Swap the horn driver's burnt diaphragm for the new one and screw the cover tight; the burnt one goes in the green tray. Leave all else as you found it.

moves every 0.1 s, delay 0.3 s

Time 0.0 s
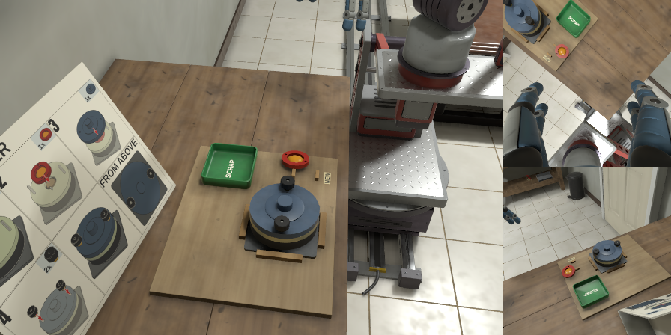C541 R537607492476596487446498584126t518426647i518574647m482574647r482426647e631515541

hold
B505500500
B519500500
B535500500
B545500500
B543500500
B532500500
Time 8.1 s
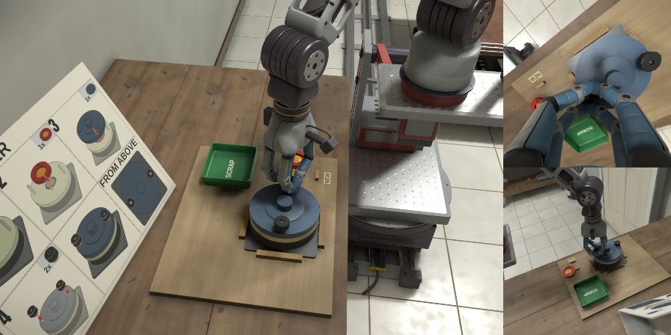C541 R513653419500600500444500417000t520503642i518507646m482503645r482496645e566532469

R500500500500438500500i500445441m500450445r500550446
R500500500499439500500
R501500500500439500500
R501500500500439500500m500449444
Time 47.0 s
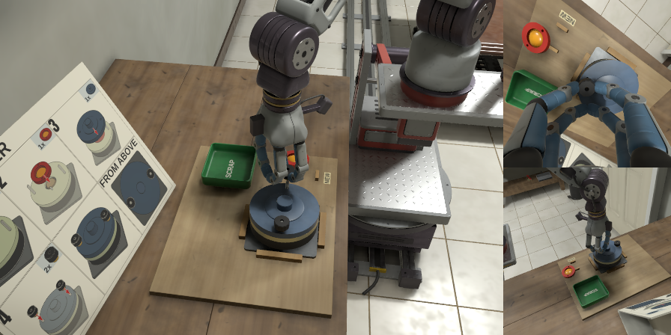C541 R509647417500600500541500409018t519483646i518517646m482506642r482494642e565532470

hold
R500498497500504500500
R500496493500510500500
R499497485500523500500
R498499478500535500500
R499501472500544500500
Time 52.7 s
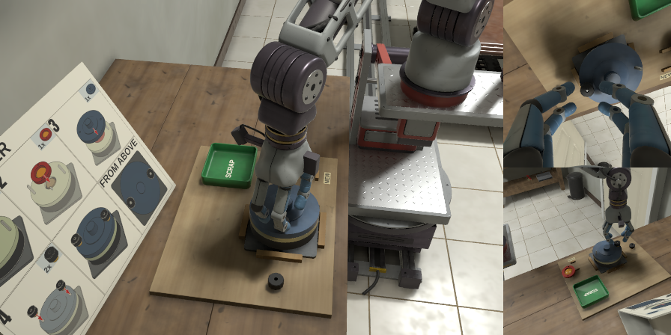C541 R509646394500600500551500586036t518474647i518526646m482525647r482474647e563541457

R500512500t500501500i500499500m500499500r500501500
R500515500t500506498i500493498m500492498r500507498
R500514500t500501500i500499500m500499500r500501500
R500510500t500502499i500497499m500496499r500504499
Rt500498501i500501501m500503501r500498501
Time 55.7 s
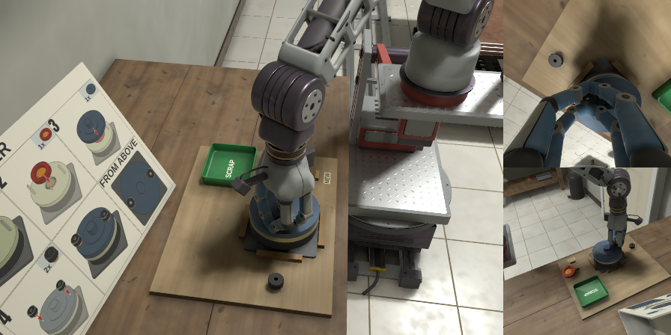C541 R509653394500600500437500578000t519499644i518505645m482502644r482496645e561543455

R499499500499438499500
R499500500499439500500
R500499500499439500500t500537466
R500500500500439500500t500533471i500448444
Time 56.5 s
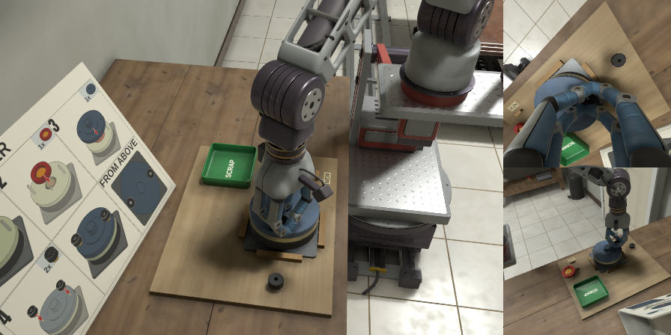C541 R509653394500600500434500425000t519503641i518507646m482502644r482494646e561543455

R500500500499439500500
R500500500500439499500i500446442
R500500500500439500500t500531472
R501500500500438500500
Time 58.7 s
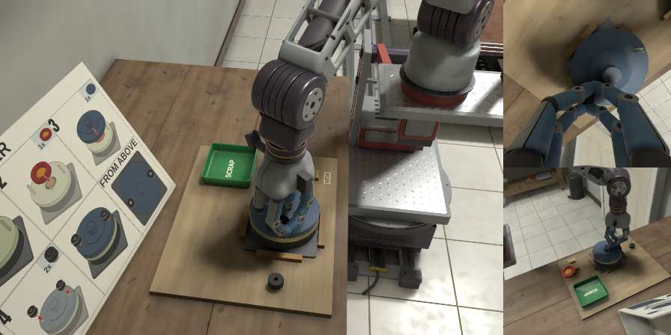C541 R509653394500600500580500560000t519502641i518510647m482504645r482494646e562543455

R500500500500561500500
R500500500501561500500t500499500i500501500
R500500500501561500500
R500500500500561500500
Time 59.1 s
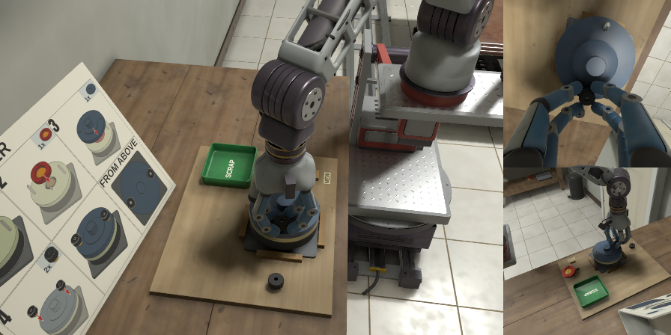C541 R509653394500600500600500501012t519486646i518514647m482514646r482486647e561543455

R500500500500561500500
R500500500500561500500
R500501500500561500500
R500500500500562500500
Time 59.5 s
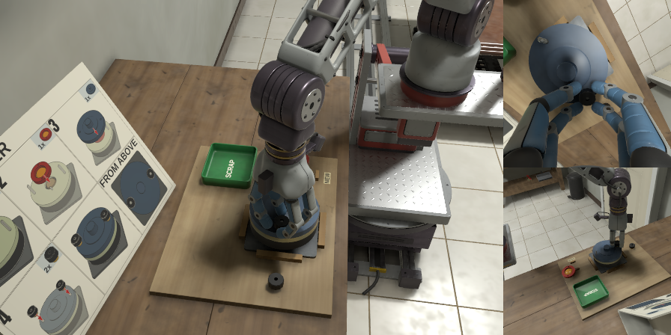C541 R509653394500600500566500424014t519485647i518514647m482514646r482485647e561543455

R500499500501562500500
R500500500501561500500
R500500500500561500500
R500500500500561500500
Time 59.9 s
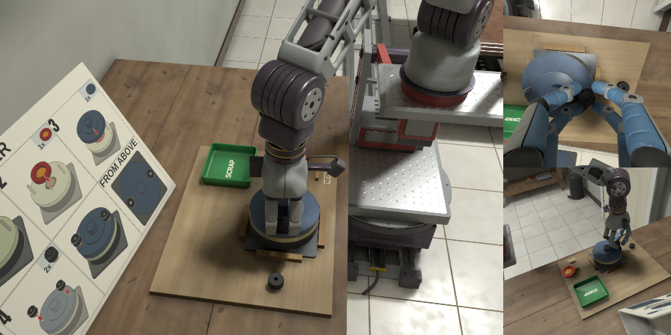C541 R509653394500600500485500401014t519485646i518515647m482514646r482485647e561543455

R500500500500561500500
R500500500501561500500
R500500500501561500500
R500500500501561500500
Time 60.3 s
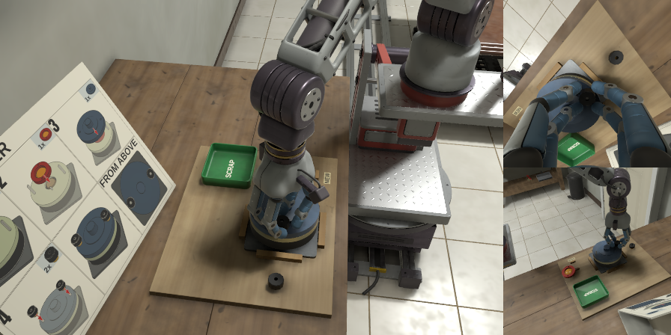C541 R509653394500600500415500448014t519485646i518515647m482514646r482485647e561543455

R500500500500561501500
R500500500500561501500
R500500500500561500500
R500500500501562500500
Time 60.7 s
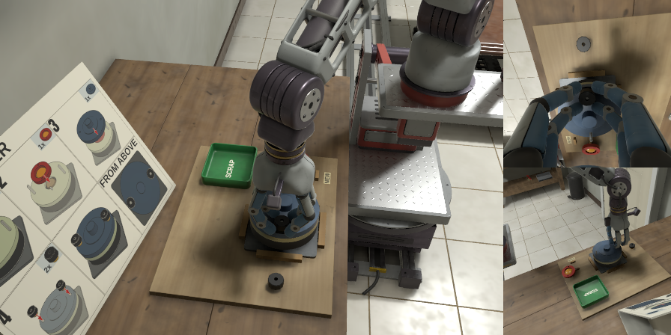C541 R509653394501600500405500531014t519485646i518515647m482514646r482485647e561543455

R500500500501562500500
R500500500500561500500
R500500500500558500500
R500500500501546500500
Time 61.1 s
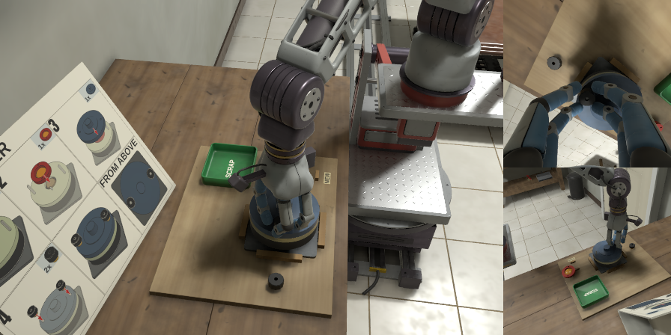C541 R509653394500600500463500593014t519485646i518515647m482514646r482485647e561543455

R500500500501530500500
R500500500500515500500
hold
hold
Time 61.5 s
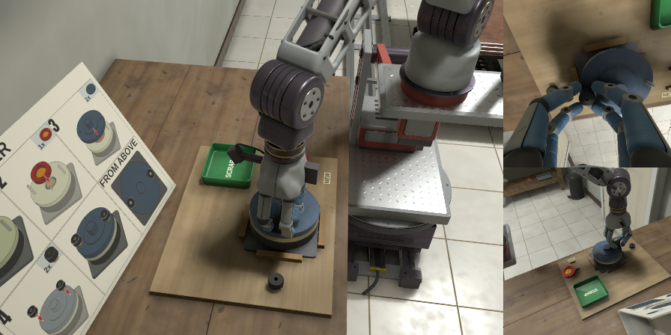C541 R509653394500600500539500592014t519485646i518515647m482514646r482485647e561543455

Rt500502500i500498500m500499500r500502500
Rt500505500i500494500m500496500r500505500
hold
Rt500505500i500494500m500496500r500505500
R500500500500499500500t500505500i500494500m500496500r500505500
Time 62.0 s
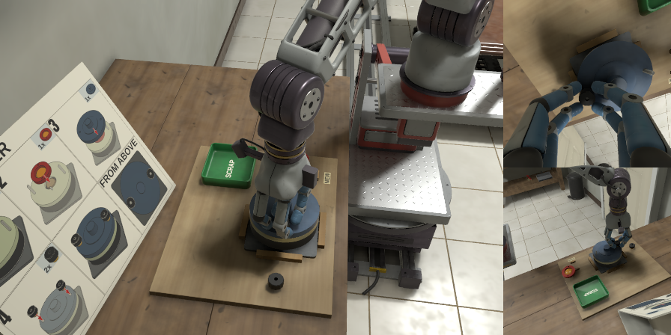C541 R509653394500600500551500586013t519485646i518514647m482514646r482485647e561543455

R500500500500498500500t500505500i500495500m500496500r500505500
R500500500500492500500t500505500m500496500r500505500
R500500500500483500500i500498499m500495500r500501500
R500500500500465500500t500516491i500474485m500478487r500524486
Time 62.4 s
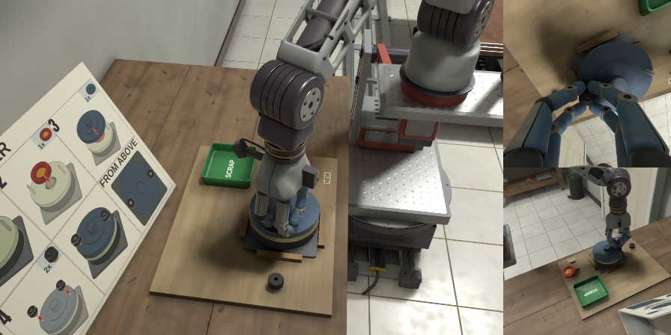C541 R509653394500600500551500586000t519491647i518508647m482510646r482491647e561543455

R500500500500449500500t500529479i500456465m500461469r500542466
R500500500499441500500t499538468i500448448m500452452r500551449
R500499500499439500500t499539465i500446442m500450447r500553444
R500499500499439500500t499540464i500446438m500450445r500553441
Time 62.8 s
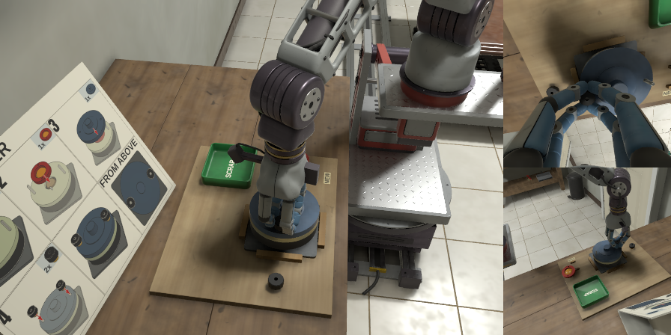C541 R509653394500600500527500596000t519495647i518507647m482505646r482493647e561543455

R500499500500439500500t499539465
R500498500500439500500
R500499500499438500500i500445439m500453448r500551444
R500499500499438500500r500552443
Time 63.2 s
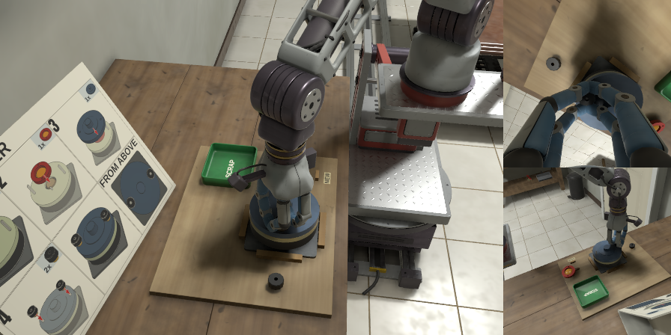C541 R509653394500600500445500584000t519499644i518506647m482503644r482495646e561543455

R500499500500439500500
R500499500500439500500
R500499500500439499500r500552442
R500499500500438499500
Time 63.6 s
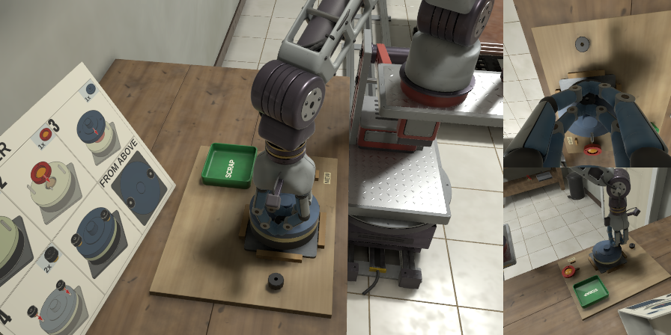C541 R509653394500600500401500512000t519499644i518507647m482502643r482496645e561543455

R500500500500438500500i500444438
R500499500499439500500
R500499500499439500500
R500500500500439500500t499533470i500446439
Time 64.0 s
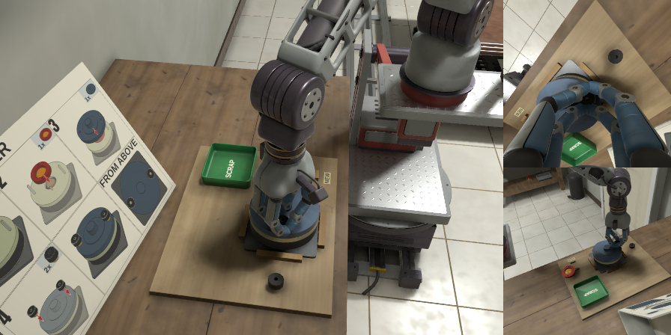C541 R509653394500600500426500432000t519499644i518507647m482502643r482495646e561543455

R500500500500438500500r500554441
R500500500500438499500m500453449r500554440
R500500500500439499500
R500500500500439500500
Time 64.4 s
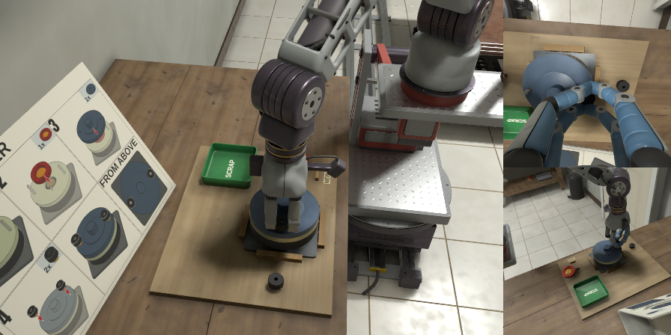C541 R509653394500600500504500400000t519503642i518506647m482501643r482494646e562543455

R500500500499438500500
R500500500499438500500t500532471
R500500500500439500500i500444438
R500500500500439500500
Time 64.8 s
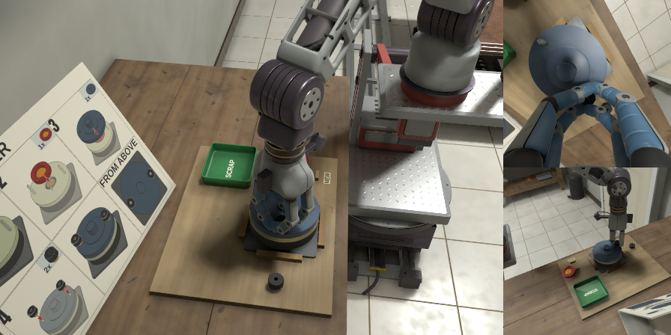C541 R509653394500600500579500438000t519503641i518507647m482501643r482493646e561543455

R501500500500441500500
R501500501499454500500
R500500501500470500500t499531472
R500500501500485500500
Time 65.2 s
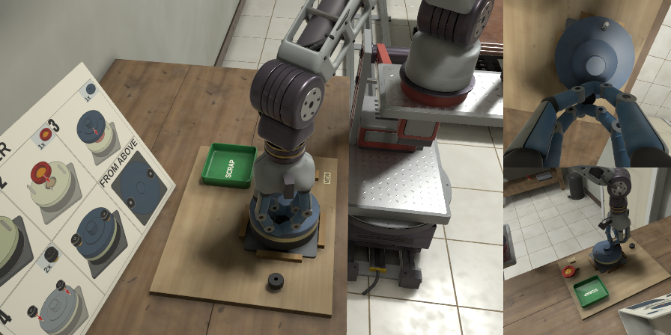C541 R509653394500600500598500520000t519504641i518509647m482501643r482493646e561543455

hold
hold
hold
Rt500528477i500445445m500456457r500553447
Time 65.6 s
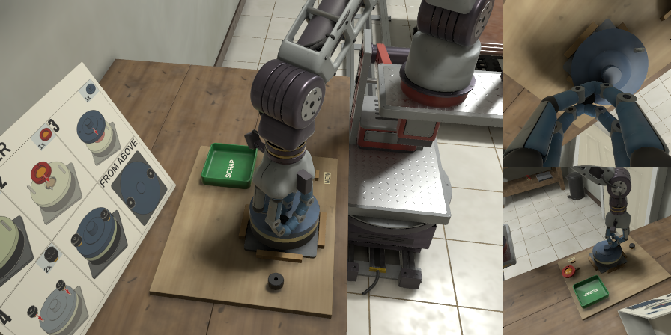C541 R509653394500600500577500564000t519504640i518509647m482500642r482493646e562543455

R499501500500502500500t500512492i500462473m500474481r500536475
R499501500500509500500t500490504i500492495m500502500r500505496
R500501501500518500500t499482506i500506499m500514504r500492500
R500501501500535500500
R500500500501551500500
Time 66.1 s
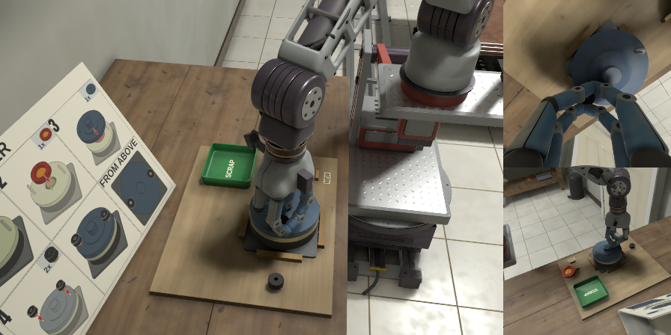C541 R509653394500600500577500564000t519504641i518509647m482501643r482493647e562543455

R500500500501560500500t500496501m500506502
R500500500500561500500m500502500r500499500
R500500500500561500500
R500500500500561500500
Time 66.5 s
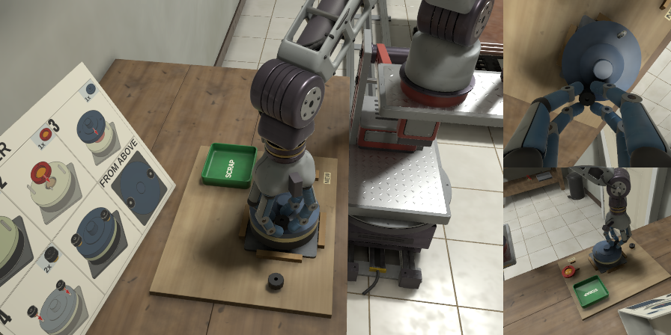C541 R509653394500600500597500523011t518487646i518514646m482513646r482486647e561543455

R500500500501562500500
R500499500501562500500
R500500499501561500500
R500500500500561500500
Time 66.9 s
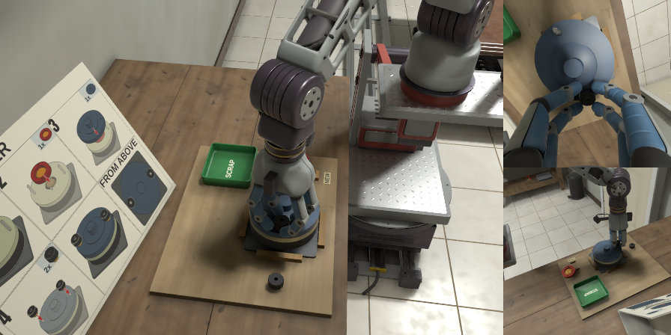C541 R509653394500600500581500441013t518485647i518515647m482515646r482485647e561543455

R500500500500561500500
R500500500500561500500
R500500500501561500500
R500500500501562500500
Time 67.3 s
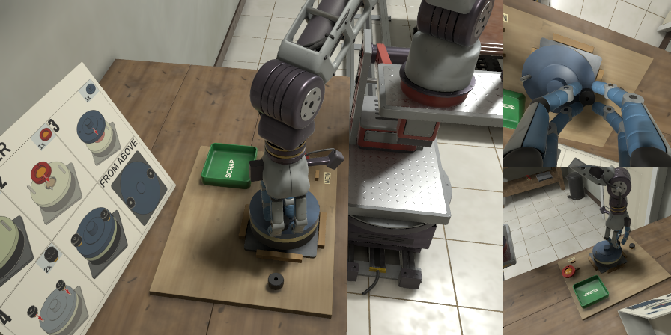C541 R509653394500600500507500400013t518485647i518515647m482515646r482485647e561543455

R500500500501562501500
R500500500500561501500
R500500500500561500500
R500500500500561500500
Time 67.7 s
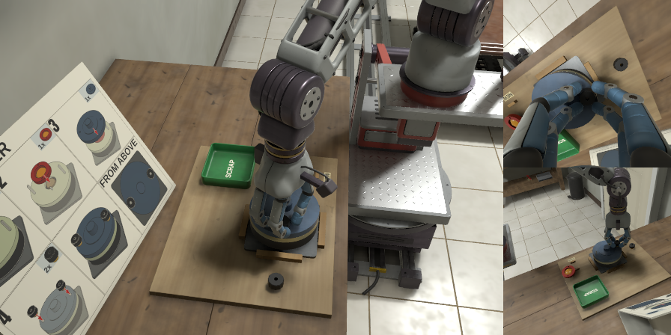C541 R509653394500600500428500431013t518485647i518515647m482515646r482485647e561543455

R500501500500562500500
R500500500500562500500
R500500500501561500500
R500500500501561500500
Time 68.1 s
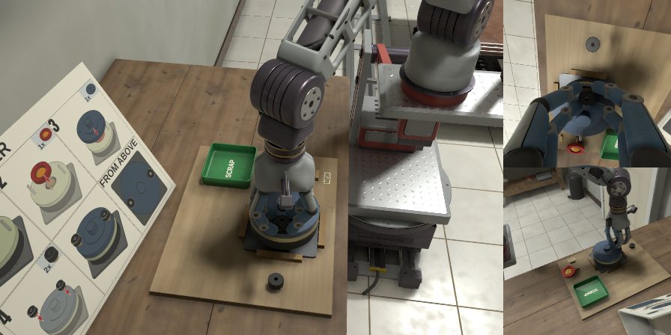C541 R509653394500600500401500510013t518485647i518515647m482515646r482485647e561543455

R500500500501561500500
R500499500500561500500
R500500500500561501500
R500500500501559501500
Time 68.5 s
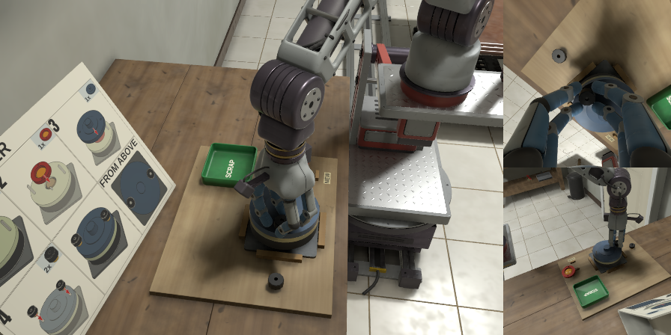C541 R509653394500600500444500583013t518485647i518515647m482515646r482485647e561543455

R500500500501546500500
R500500500500530500500
R500500500500515500500
hold
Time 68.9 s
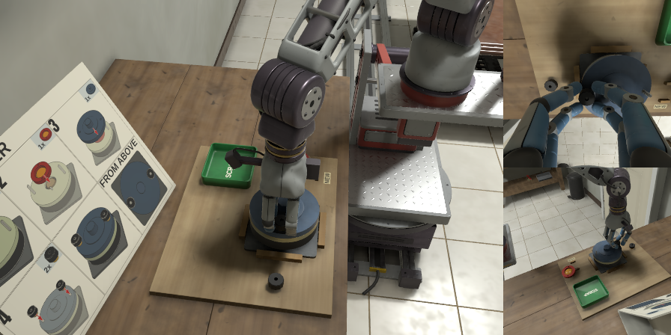C541 R509653394500600500525500597013t518485647i518515647m482515646r482485647e562543455

hold
hold
Rt500502500i500498500m500499500r500502500
Rt500505500i500495500m500496500r500505500
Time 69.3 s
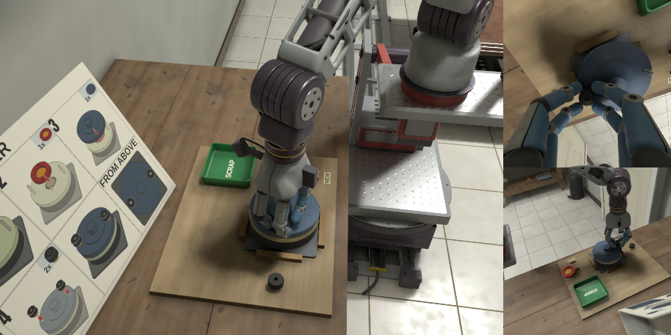C541 R509653394500600500552500586013t518485647i518515647m482515646r482485647e561543455

Rt500505500
Rt500505500i500495500m500496500r500505500
Rt500505500i500495500m500496500r500505500
R500500500500498500500t500505500i500495500m500496500r500505500
R500500500500492500500t500504500i500495500m500496500r500505500
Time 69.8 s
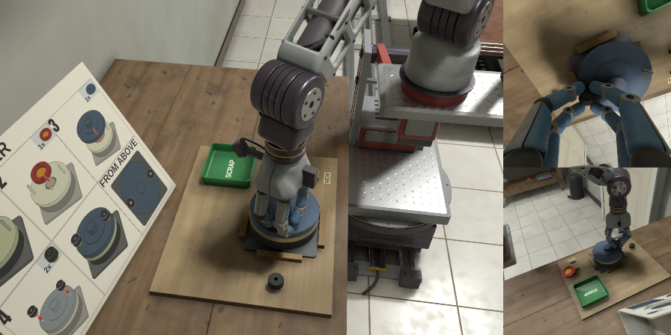C541 R509653394500600500551500586005t518490647i518511647m482512646r482489647e561543455

R500500500500483500500m500495500
R500500500500465500500t500509496i500488494m500489495r500512494
R500500500499449500500t500521488i500470482m500472484r500529482
R500500500499441500500t500530479i500458468m500461470r500541468
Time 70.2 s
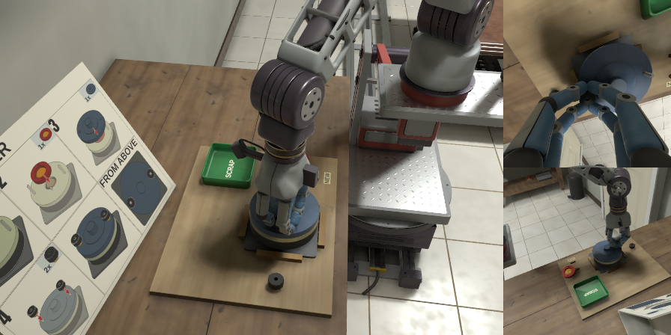C541 R509653394500600500545500590000t518494647i518507647m482508647r482493647e561543455

R500499500500439500500t500535473i500452458m500456461r500547458
R500499500500438500500t500538469i500450450m500453454r500550451
R500499500500438499500t500540465i500447443m500451448r500552444
R500499500499439499500t500540463i500446440m500450445r500553440
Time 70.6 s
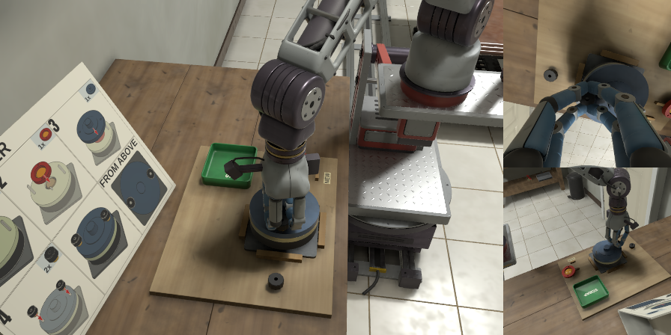C541 R509653394500600500476500597000t518497646i518506647m482504645r482495646e561543455

R500499500499439500500
R500499500499439500500
R500499500500438500500t500539465m500451446
R499499500500438500500
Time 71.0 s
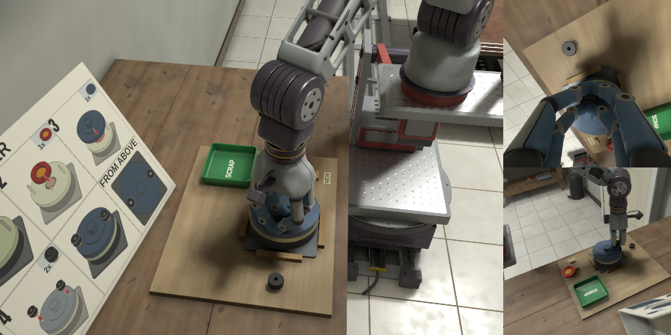C541 R509653394500600500410500544000t518498645i518506647m482503644r482495646e561543455

R500499500500439500500
R500499500499439500500
R500499500499438499500
R500499500500438499500
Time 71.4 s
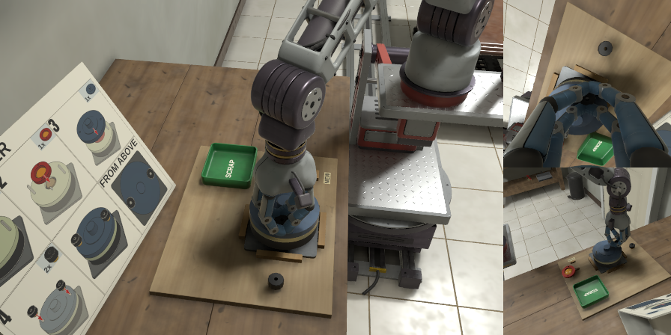C541 R509653394500600500409500459000t519499644i518507647m482503644r482495646e561543455

R500499500500439500500
R500499500500439500500
R500499500499439500500
R500499500499438500500
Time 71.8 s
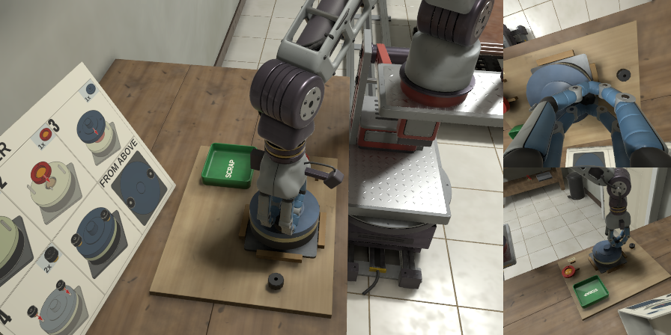C541 R509653394500600500472500404000t519499644i518507647m482503644r482495646e561543455

R500499500500438500500
R500499500500438500500
R500499500500439500500
R500499500500439500500
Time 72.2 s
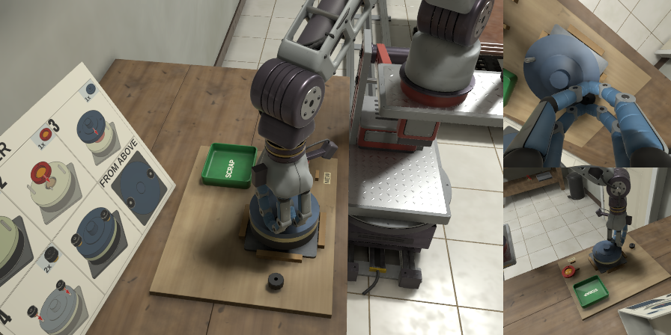C541 R509653394500600500555500417000t519499644i518507647m482503644r482495646e561543455

R500499500500439500500
R500499500499438500500
R500499500499441500500
R500499500500454500500
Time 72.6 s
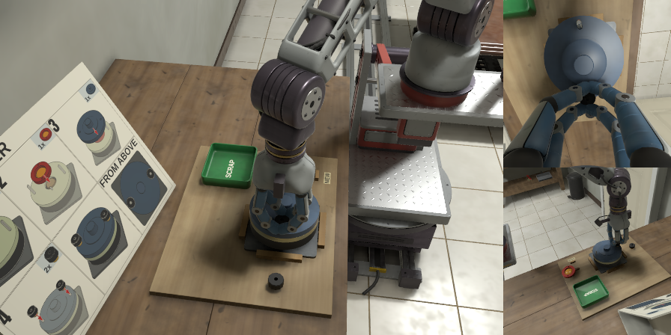C541 R509653394500600500599500488000t519499644i518507647m482503644r482495646e562543455

R500499500500470500500
R500499500500485500500t500537467i500447443m500452450r500552444
Rt500534474i500450453m500456459r500549454
Rt500530479i500454462m500460467r500545462
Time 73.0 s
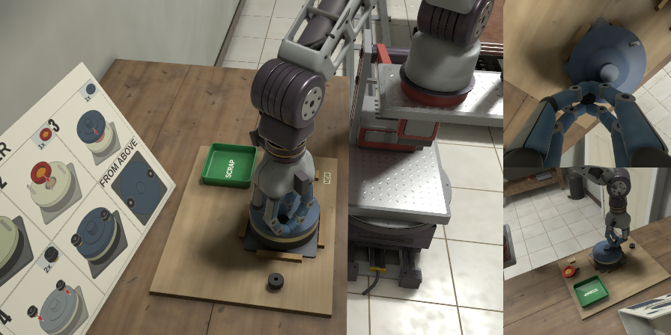C541 R509653394500600500582500558000t519499644i518507647m482503644r482495646e562543455

hold
hold
hold
Rt500531477
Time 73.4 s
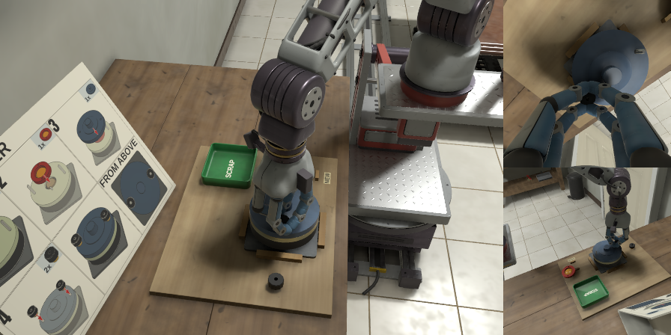C541 R509653394500600500577500564000t519498645i518506647m482503645r482495646e562543455

R500499501
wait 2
Rt500532476i500453459m500459464r500546459
R500499500500501500500t500523484i500462472m500468476r500537472
R500499500500508500500t500504496i500486491m500490494r500513492
R500499500500517500500t500490501i500506499m500509501r500493499
R500499501500535500500t500489501i500509500m500510502r500491500
R500500500500551500500m500509502
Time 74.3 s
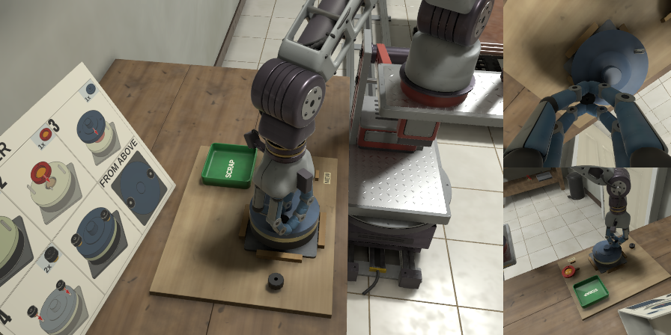C541 R509652394500600500577500563000t519498645i518506647m482503645r482495646e562543455

R500500500501559500500
R500501500501561500500
R500500500500561500500
R500500500500561500500
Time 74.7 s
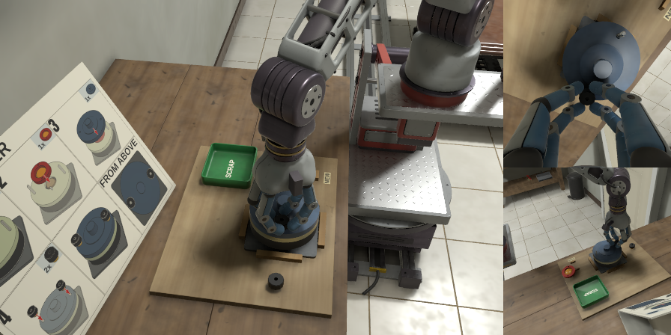C541 R509652394500600500597500523010t519487646i518513646m482512646r482488646e562543456

R500500500500561500500
R500500500500562500500
R500500500500562500500
R500500500501561500500
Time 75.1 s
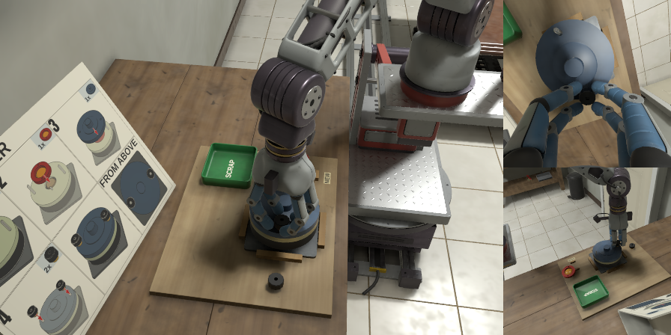C541 R509652394500600500581500441013t519485646i518515646m482514647r482486646e562543455

R500500500501561500500
R500500500500561500500
R500500500500561500500
R500500500500561500500
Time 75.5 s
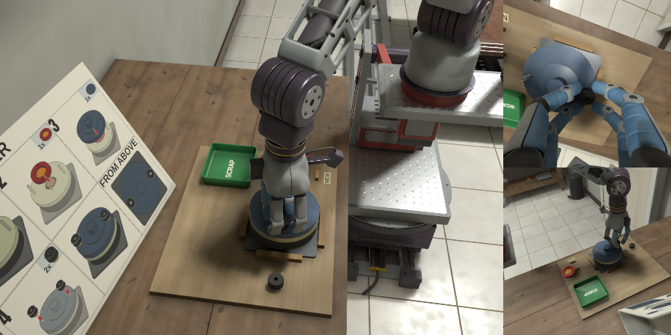C541 R509652394500600500507500400013t519485646i518515646m482514647r482486646e562543455

R500500500500562500500
R500500500500562500500
R500500500501561500500
R500500500501561500500
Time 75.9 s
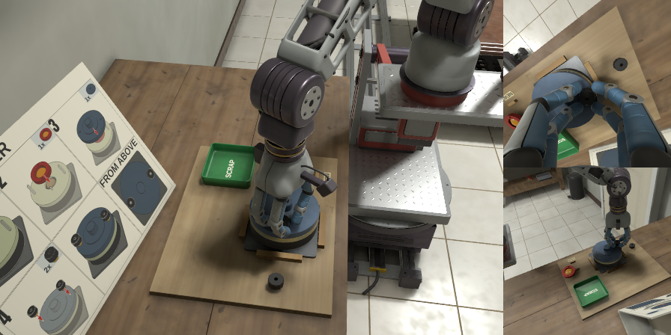C541 R509652394500600500429500430013t519485646i518515646m482514647r482486646e561543455

R500500500501561500500
R500500500500561501500
R500500500500561501500
R500500500500561500500
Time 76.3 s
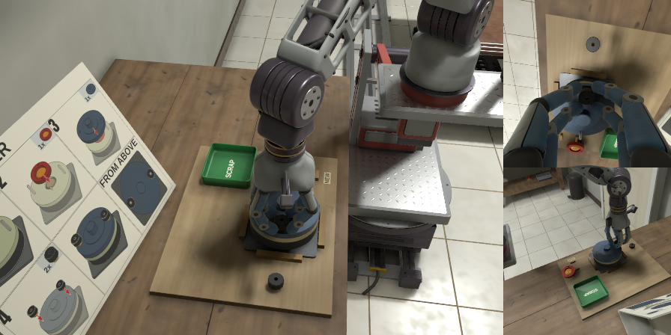C541 R509652394500600500400500510013t519485646i518515646m482514647r482486646e561543455

R500500500500562500500
R500500500501562500500
R500500500501561500500
R500500500501558500500
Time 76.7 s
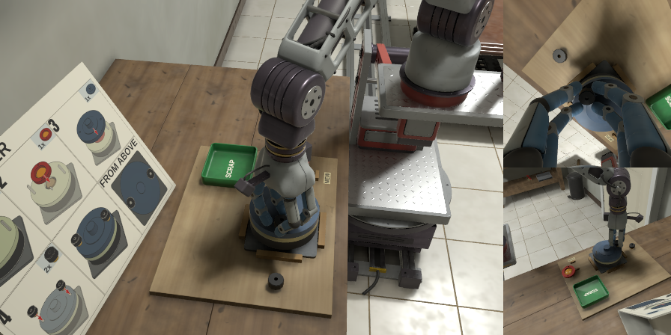C541 R509652394500600500443500582013t519485646i518515646m482514647r482486646e562543455

R500499500500546500500
R500500500500530500500
R500500500500515500500
hold
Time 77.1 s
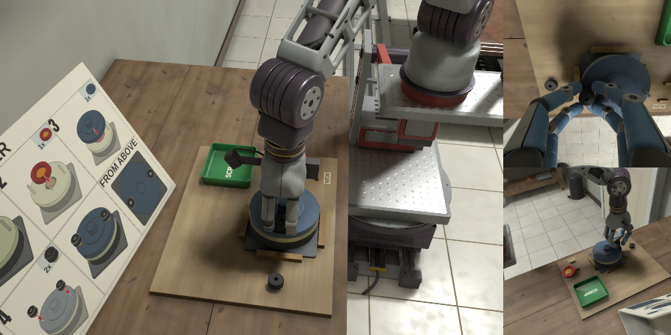C541 R509652394500600500525500597013t519485646i518515646m482514647r482486646e561543455

R500500500
hold
hold
hold
